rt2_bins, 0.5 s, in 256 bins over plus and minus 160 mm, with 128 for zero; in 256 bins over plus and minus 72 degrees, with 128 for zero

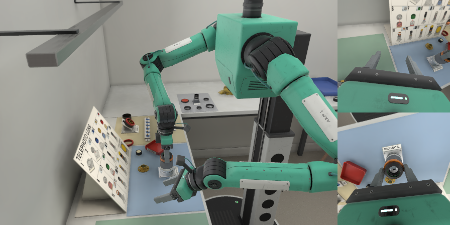R 408 103 95, 0 0 -100, 1 100 0, 57. L 444 376 149, 74 -35 -57, -42 -91 0, 75. Base. Camera 482 1045 776, -8 -89 -44, -99 10 -1

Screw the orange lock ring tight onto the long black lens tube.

0 128 128 129 128 128 30 147 128 128 128 128 128 128 82 128 128 128
